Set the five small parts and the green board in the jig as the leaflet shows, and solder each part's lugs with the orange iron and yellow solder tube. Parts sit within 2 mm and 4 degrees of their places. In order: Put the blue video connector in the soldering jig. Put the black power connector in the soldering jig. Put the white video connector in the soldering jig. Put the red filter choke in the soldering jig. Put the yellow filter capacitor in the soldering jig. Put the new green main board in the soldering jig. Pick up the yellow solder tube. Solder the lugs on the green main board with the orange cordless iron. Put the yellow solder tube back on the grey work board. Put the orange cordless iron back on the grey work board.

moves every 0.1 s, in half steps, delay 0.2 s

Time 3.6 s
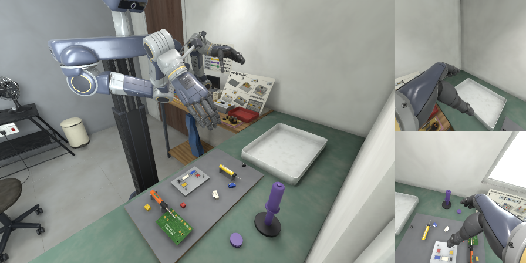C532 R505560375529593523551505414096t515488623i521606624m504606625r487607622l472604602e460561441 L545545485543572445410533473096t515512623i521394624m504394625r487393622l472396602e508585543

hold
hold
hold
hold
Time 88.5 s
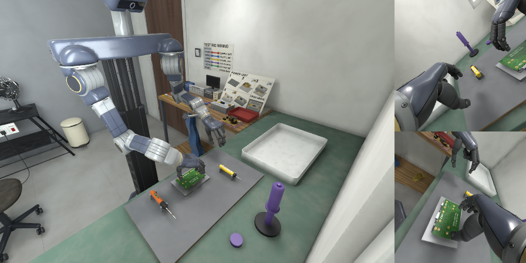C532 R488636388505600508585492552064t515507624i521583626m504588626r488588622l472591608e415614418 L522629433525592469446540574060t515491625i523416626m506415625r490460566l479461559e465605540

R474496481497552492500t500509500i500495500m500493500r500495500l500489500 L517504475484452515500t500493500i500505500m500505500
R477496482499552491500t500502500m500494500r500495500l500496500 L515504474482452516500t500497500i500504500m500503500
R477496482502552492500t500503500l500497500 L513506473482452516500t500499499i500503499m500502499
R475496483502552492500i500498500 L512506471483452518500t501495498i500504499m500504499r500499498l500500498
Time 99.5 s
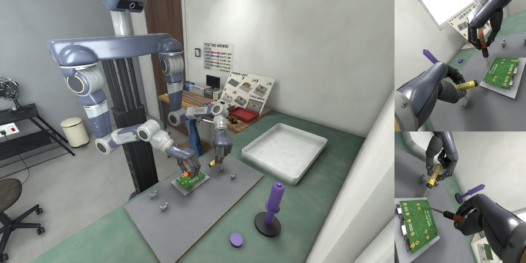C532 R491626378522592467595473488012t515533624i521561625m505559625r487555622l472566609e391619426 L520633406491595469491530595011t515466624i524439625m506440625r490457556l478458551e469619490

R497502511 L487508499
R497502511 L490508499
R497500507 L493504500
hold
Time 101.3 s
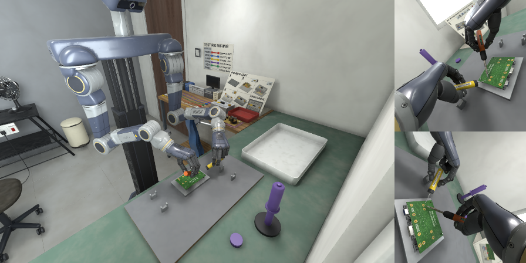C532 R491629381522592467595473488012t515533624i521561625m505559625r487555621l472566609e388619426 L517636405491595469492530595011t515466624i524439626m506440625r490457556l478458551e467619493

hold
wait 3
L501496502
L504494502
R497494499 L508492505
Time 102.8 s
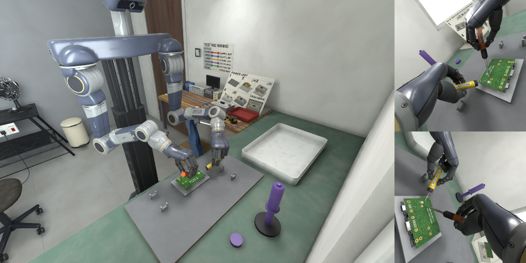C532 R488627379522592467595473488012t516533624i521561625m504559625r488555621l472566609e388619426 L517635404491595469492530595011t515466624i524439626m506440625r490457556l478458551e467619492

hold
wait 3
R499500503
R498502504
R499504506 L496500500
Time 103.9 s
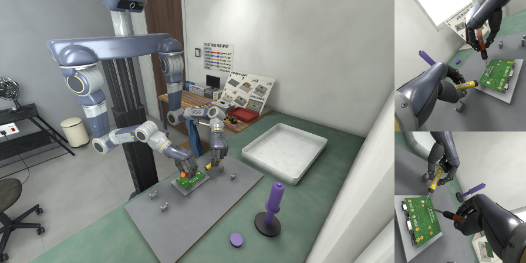C532 R488628379522592467595473488012t516533624i521561625m504559626r488555622l472566609e387619426 L516636403491595469492531595011t515466624i524439626m506440625r490457556l478458551e467619493

R498500501i499485494m500496498
Li498513495m499508496
hold
hold
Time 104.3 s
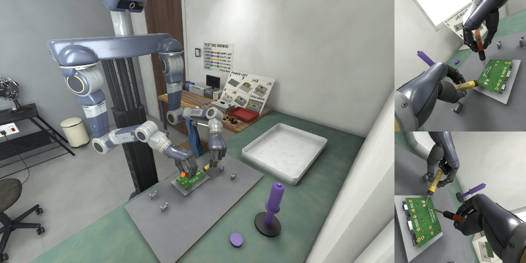C532 R488628379522592467595473488012t516533624i521560625m504559626r488555622l472566609e387619426 L514636403491595469492531595011t515466624i524439626m506440625r490457556l478458551e466619494

hold
L501498502
R498496501 L504496502
R497494499 L507492503
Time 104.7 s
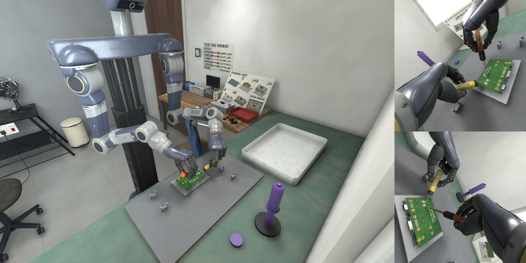C532 R488628379522592467595473488012t516533624i521560625m504559625r488555621l472566609e387619426 L514636403491595469492531595011t515466624i524439625m506440625r490457556l478458551e466619494

R499492498 L510490505
R501492502 L510492508
R502492506 L506496510
R502496511 L505496511
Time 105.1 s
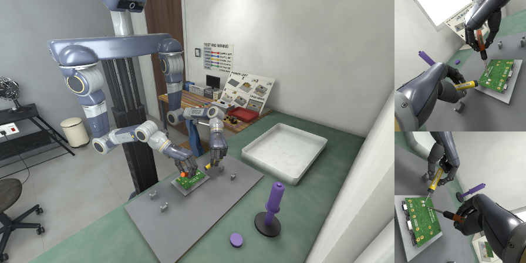C532 R488628379522592467596473488012t516533624i521560625m504559625r488555621l472566609e387619426 L516635404491595469492531595011t515466624i524439625m506440625r490457556l478458551e467619493

R502498511 L502496511
L500498507
R499498503
hold
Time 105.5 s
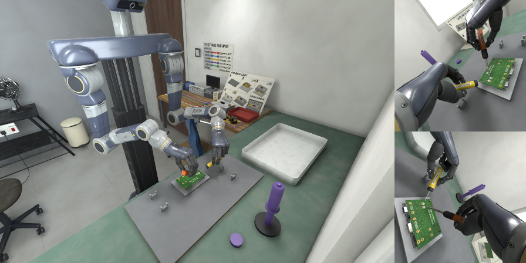C532 R489627380522592467595473488012t516533624i521560625m504559625r488555621l472566609e388619426 L517634406491595469492531595011t515466624i524439625m506440625r490457556l478458551e467619493

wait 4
R499500503
R499504503
R499506503 L496500500t503478492i497514495m500508497
R499506503 L493502500
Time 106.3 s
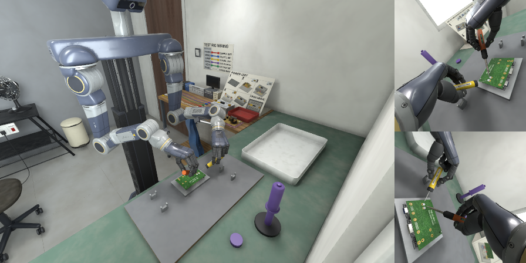C532 R489627381522592467595473488012t516533624i521560625m504559625r488555621l472566609e388619426 L517635406491595469492531595011t515466624i524439625m506440625r490457556l478458551e467619493

R499504506 L490504499
R498502504 L489506497
L492504498
hold
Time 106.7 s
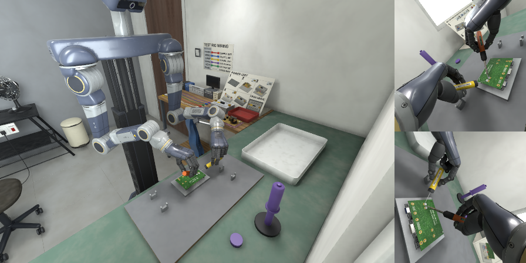C532 R489629381522592467596473488012t516533624i521560625m504559625r488555621l472566609e387619426 L516636406491595469492531595011t515466624i524439625m506440625r490457556l478458551e466619494

L498500501
hold
hold
hold
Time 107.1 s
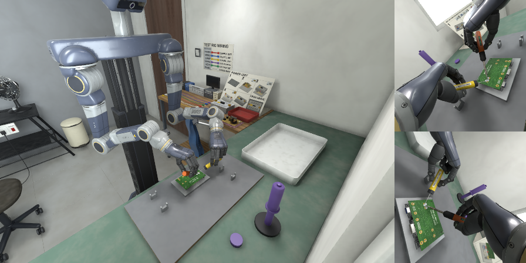C532 R489629381522592467595473488012t516533624i521560625m504559625r488555621l472566609e387619426 L515636405491595469492531595011t515466624i524439625m506440625r490457556l478458551e466619494

L501496502
R498498501 L504494502
R499494498 L507492503
R495492496 L506492501
R487492487 L496494493
R476494477 L481498481
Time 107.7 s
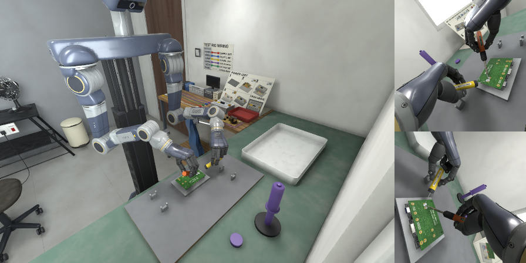C532 R489628381522592467596473488012t515533624i521560625m504559625r488555621l472566609e387619426 L516635405491595469492531595011t515466624i524439625m506440625r490457556l478458551e466619493

R466496469 L467498471
R460496463 L461500465
R459498462 L459500462
R461498465 L460500463
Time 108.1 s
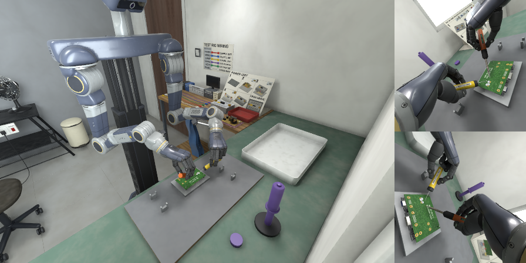C532 R485627376522592467596473488012t515533624i521560625m504559625r488555621l472566609e386619427 L513635402491595469492531595011t515466624i524439625m506440625r490457556l478458551e466619493

R469498473 L469500473
R478498481 L477500482
R489500490498500501500 L487498491
L496498498
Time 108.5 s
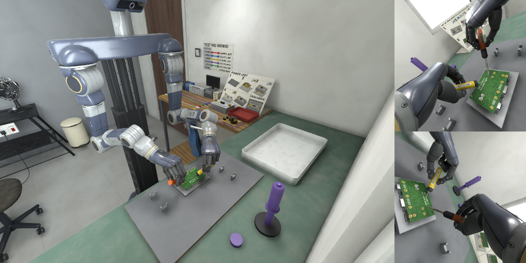C532 R477627369522592467595473488012t515533624i521560625m504559625r488555621l472566609e384619428 L505635394491595469492530595011t515466624i524439625m506440625r490457556l478458551e467619493

R498498501
hold
hold
hold
hold
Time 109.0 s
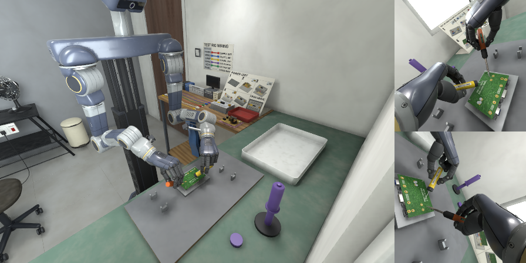C532 R476627367522592466596473488012t515533624i521560625m504559625r488555621l472566609e384619428 L504635392491595469492531595011t515466624i524439625m506440625r490457556l478458551e467619493

R500500504t502520493m500497499
hold
R499502506 L496500500
R498502508 L493502500
R499502506 L490504499
L489506497
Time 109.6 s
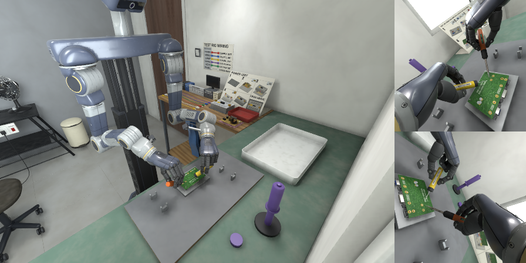C532 R476628368522592466596473488012t516533624i521560625m504559625r488555621l472566609e384619428 L504635392491595469492531595011t515466624i524439625m506440625r490457556l478458551e467619493

R499500503 L492504498
L496502500
L497500502
hold
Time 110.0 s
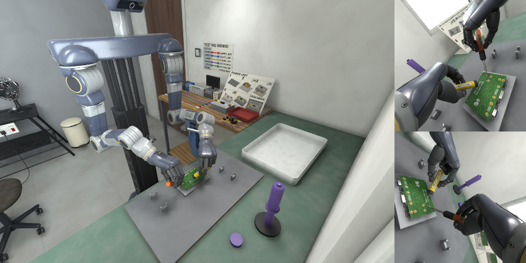C532 R476628368522592466596473488012t516533624i521560625m504559625r488555621l472566609e383619428 L502636392491595469492531595011t515466624i524439625m506440625r490457556l478458551e466619494

hold
hold
L503496501
R498498501 L506494501
R497494499 L508492505
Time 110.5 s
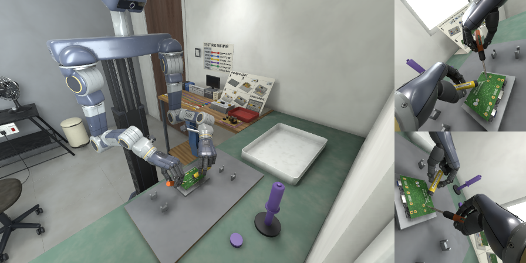C532 R476628368522592466596473488012t516533624i521560625m504559625r488555621l472566609e383619428 L502637392491595469492531595011t515466624i524439625m506440625r490457556l478458551e466619494

R495492496 L508492505
R490492492 L499494498
R485492488 L490496492
R485496488 L485498488
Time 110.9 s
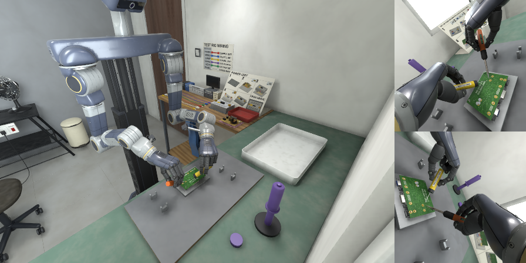C532 R475627368522592466596473488012t516533624i521560625m504559625r488555621l472566609e383619428 L503635392491595469492531595011t515466624i524439625m506440625r490457556l478458551e467619493

R487498491 L486498490
R491498494
hold
hold
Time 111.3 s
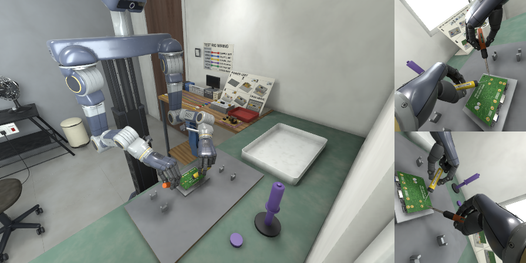C532 R473627365522592466596473488012t516533624i521560625m504559625r488555621l472566609e384619428 L501635390491595469492531595011t515466624i524439625m506440625r490457556l478458551e467619492

L498500501
hold
hold
hold
R499502503
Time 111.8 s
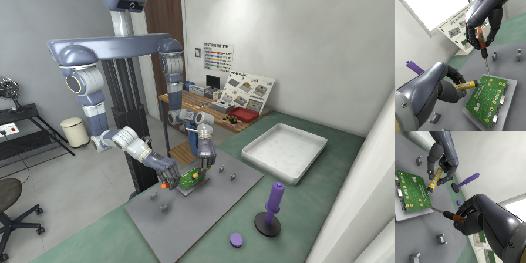C532 R473627365522592466596473488012t516533624i521560625m504559625r488555621l472566609e384619428 L501635389491595469492531595011t515466624i524439625m506440625r490457556l478458551e467619492

R499504506
R499506506 L497500502
R499506506 L494502502
R499504506 L490504499
L489506497
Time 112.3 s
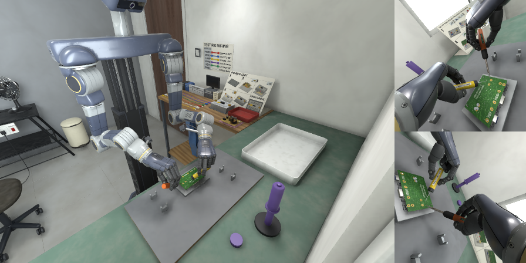C532 R473627365522592466596473488012t516533624i521560625m504559625r488555621l472566609e383619429 L501635389491595469492531595011t515466624i524439625m506440625r490457556l478458551e467619493

R499500503 L490506499
hold
hold
L498498501
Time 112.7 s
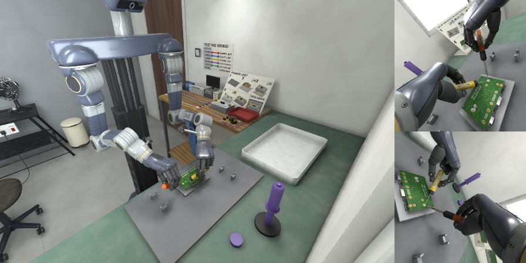C532 R473628366522592466596473488012t516533624i521560625m504559625r488555621l472566609e382618429 L499637389491595469492531595011t515466624i524439625m506440625r490457556l478458551e467619493

Lt504479492i497515494
hold
L501498502
R500496500 L505496504
R499494498 L509492504
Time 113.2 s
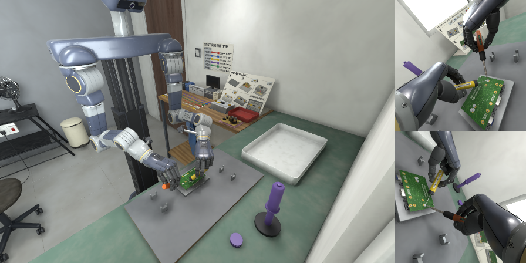C532 R473628366522592466596473488012t516533624i521560625m504559625r488555621l472566609e382618429 L499637389491595469492531595011t515466624i523439625m506440625r490457556l478458551e467619493

R499492498 L510490505
R503492505t500520493r500498499 L514494510
R509494511 L514496515
R511496514 L513498513
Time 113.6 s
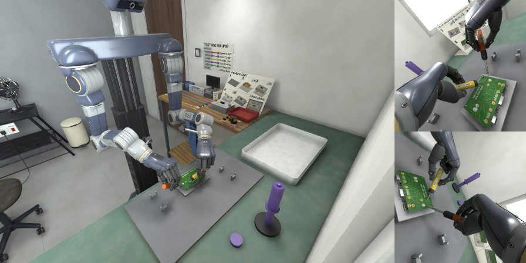C532 R473628365522592466596473488012t516533624i521560625m504559625r488555621l472566609e383619429 L501635389491595469492531595011t515466624i523439625m506440625r490457556l478458551e467619493

R510498512 L510500512
L505500508
hold
R498498501
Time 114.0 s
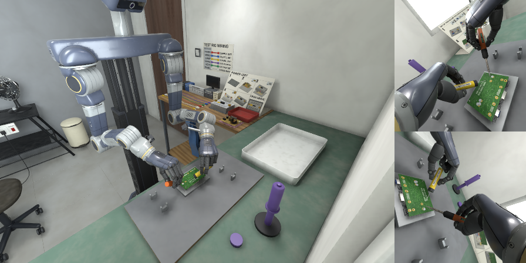C532 R475627367522592466596473488012t515533624i521560625m504559625r488555621l472566609e384619428 L504635392491595469492531595011t515466624i523439625m506440625r490457556l478458551e467619493

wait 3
Lt503479492
hold
hold
R499500503
R502502503
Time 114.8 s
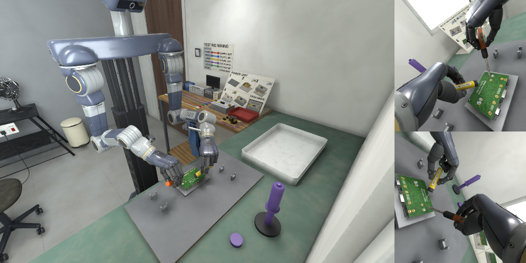C532 R475627367522592466596473488012t515533624i521560625m504559625r488555621l472566609e384619428 L504635392491595469492531595011t515466624i523439625m506440625r490457556l478458551e467619493

R503504505 L497500502
R502502506 L494502502
R500502504 L489504502
L489506502
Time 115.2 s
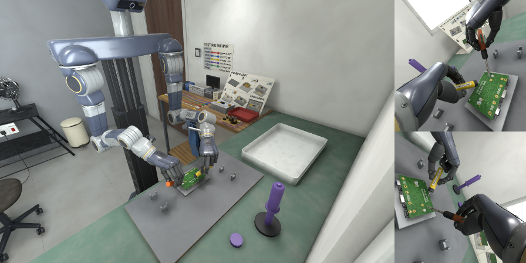C532 R476628368522592466596473488012t515533624i521560625m504559625r488555621l472566609e383619428 L504635392491595469492531595011t515466624i523439625m506440625r490457556l478458551e467619493

R499500503 L491504501
hold
hold
hold
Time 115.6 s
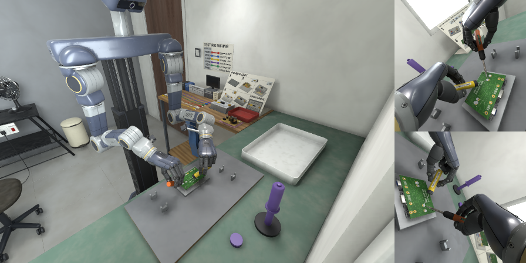C532 R476628368522592466596473488012t515533624i521560625m504559625r488555621l472566609e383619428 L502637392491595469492531595011t515466624i523439625m506440625r490457556l478458551e466619494

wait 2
L502496503
R498496501 L505494504
R497494499 L508492505
R493492500 L505492504
R482492505 L489494509t502479493i499514495
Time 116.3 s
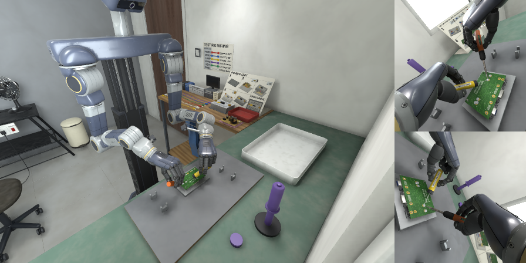C532 R476628368522592466596473488012t515533624i521560625m504559625r488555621l472566609e383619428 L502636392491595469492531595011t515466624i523439625m506440625r490457556l478458551e466619494

R469494510 L474496514
R465496512 L466498514
R471496511 L471498511
R485498507 L484500508
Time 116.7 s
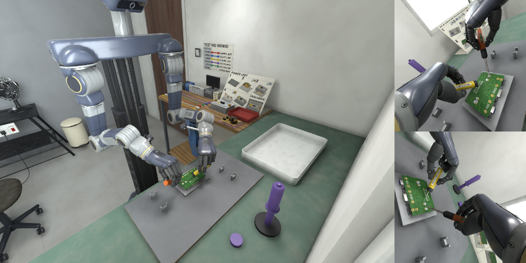C532 R473627369522592466596473488012t515533624i521560625m504559625r488555621l472566609e380618429 L501635394491595469492531595011t514466624i524440625m506440625r490457556l478458551e465619496

hold
R500500500501500502500 Lt504478492
hold
hold
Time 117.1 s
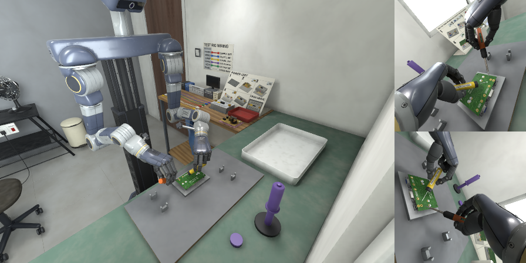C532 R469626370522592466596473488012t515533624i521560625m504559625r488555621l472566609e377618430 L497635396491595469492531595011t513466625i524440625m506440625r490457556l478458551e464619499

hold
hold
R499502503 Lt505478492
R500504504 L500500500
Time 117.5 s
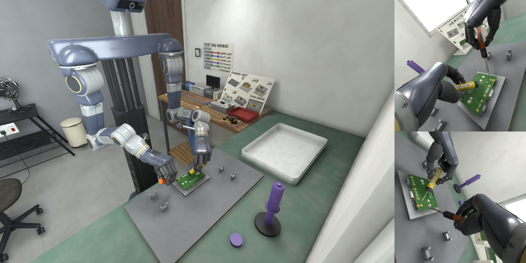C532 R469627370521592467596474488012t515533624i521560625m504559625r488555621l472566609e377618430 L497635395491595469492531595011t514466625i524440625m506440625r490457556l478458551e464619499

R500506504 L496500498
R499506506 L492502495
L490504495
R499500503 L491504494
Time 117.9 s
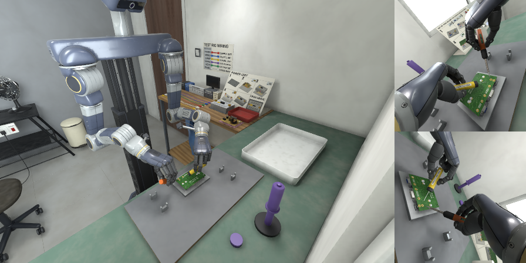C532 R469628370521592467596474488012t515533624i521560625m504559625r488555621l472566609e376618430 L497635395491595469492531595011t514466625i524440625m506440625r490457556l478458551e464619499

L492502495
hold
hold
L498498501
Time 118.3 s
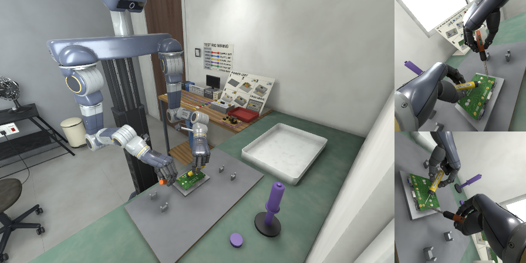C532 R469628371521592467596474488012t515533624i521560625m504559625r488555621l472566609e376617431 L495636394491595469492531595011t514466625i524440625m506440625r490457556l478458551e464619499

hold
Lt506478492
L501498502
L505496504
R498496501 L509492504
R497492499 L509490504
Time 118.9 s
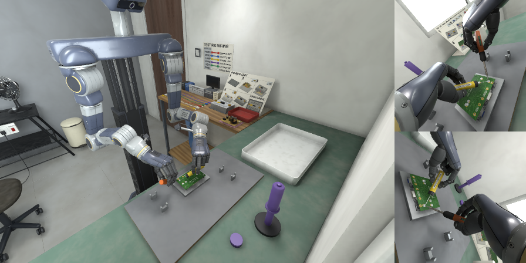C532 R469628371521592467596474488012t515533624i521560625m504559625r488555621l472566609e376617431 L495636393491595469492531595011t515467625i524440625m506441625r490457556l478458551e464619499

R494492502 L503494508
R492494505e488498496 L496498509
R491496508 L492498510
R493496507 L491498508
